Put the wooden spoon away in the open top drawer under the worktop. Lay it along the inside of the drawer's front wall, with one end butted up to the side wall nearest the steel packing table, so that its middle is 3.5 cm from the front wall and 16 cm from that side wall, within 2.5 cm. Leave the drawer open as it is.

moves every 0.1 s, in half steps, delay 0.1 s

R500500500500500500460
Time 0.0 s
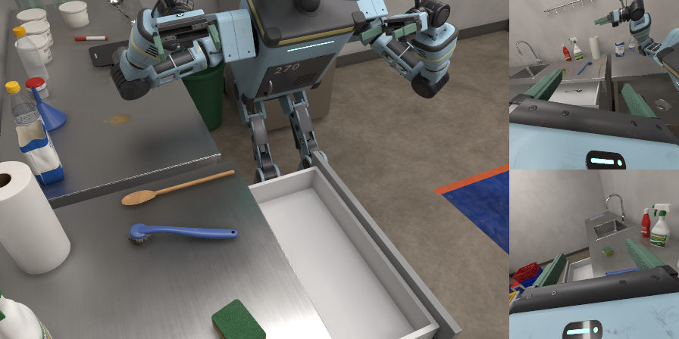C544 R465603446528508404404508472110e404659514 L582623508417507445452541578110e652688561

R501504496502502500460
R500508490505508497460
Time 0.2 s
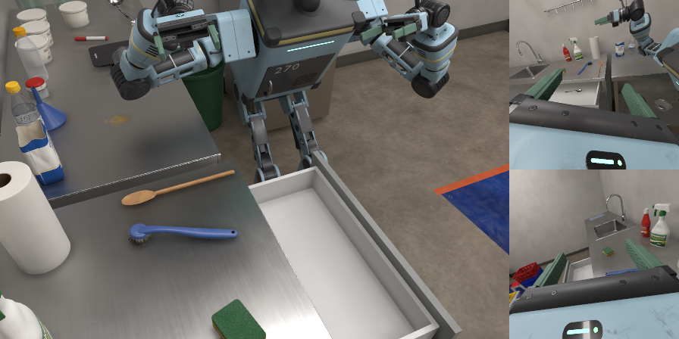C544 R465603446528508404404508472101e404659514 L582623508417507445452541578110e652688561

R500518484513514493460
R499526480519520491465
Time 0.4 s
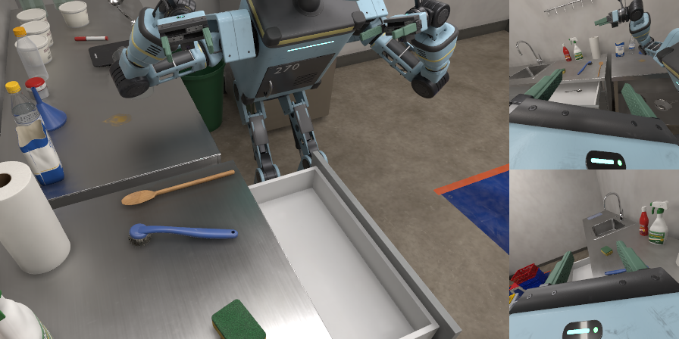C544 R465604445525510404403511476072e404657515 L582623508417507445452541578110e652688561

R499534478520524491500
R497538480522528489500
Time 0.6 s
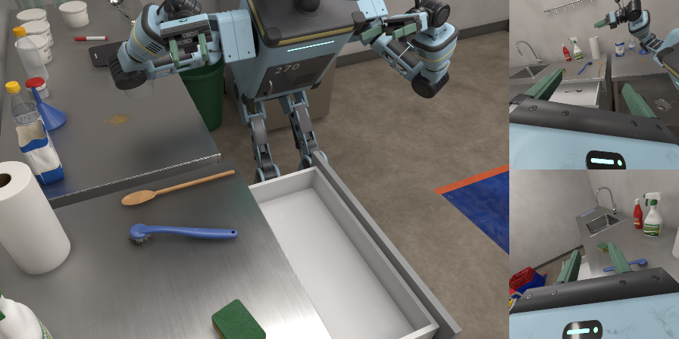C544 R464607443517517403402515485044e402651517 L582623508417507445452541578110e652688561

R498542482522528489500
R498542484522528489500
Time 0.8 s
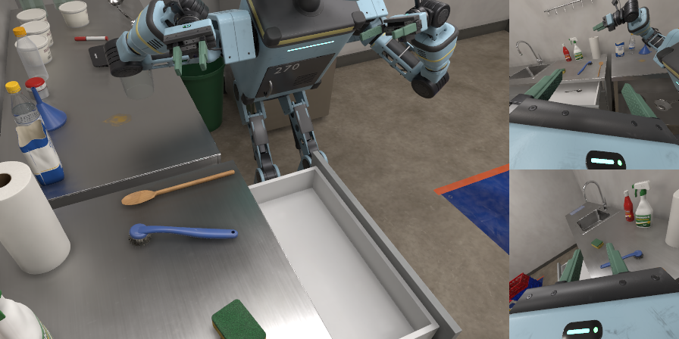C544 R464611440508524403402520497044e401643519 L582623508417507445452541578110e652688561

R498544484524528488500
R499544486524528488500
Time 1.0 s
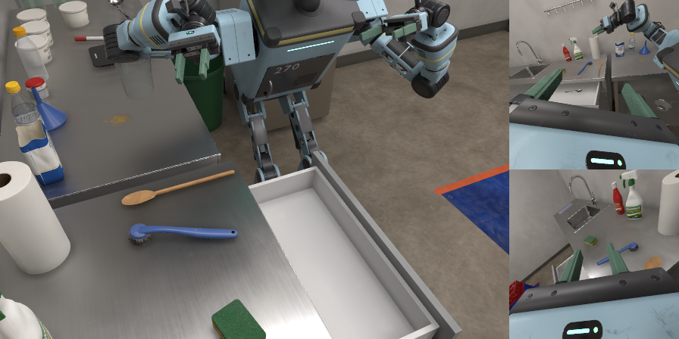C544 R464616439499532405403524509044e402633522 L582623508417507445452541578110e652688561

R500544490524526490500
R498544490524526490500
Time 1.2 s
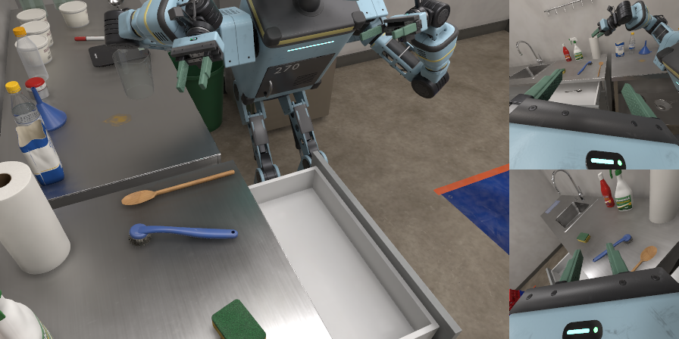C544 R464621437491541409406527522044e404624523 L582623508417507445452541578110e652688561

R496546493524528488500
R498546492522528489500
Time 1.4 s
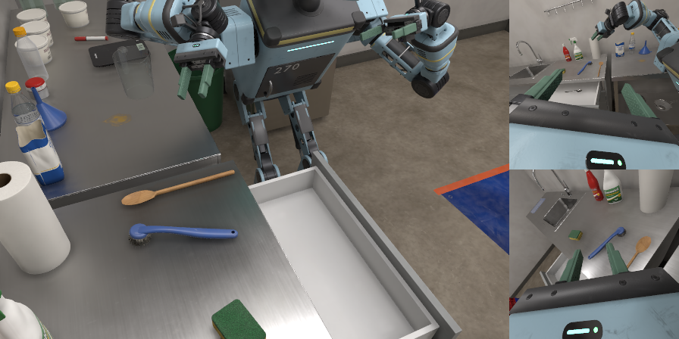C544 R463626436483549415410528533044e407616523 L582623508417507445452541578110e652688561

R499546494522528489500
R499546496524526488500
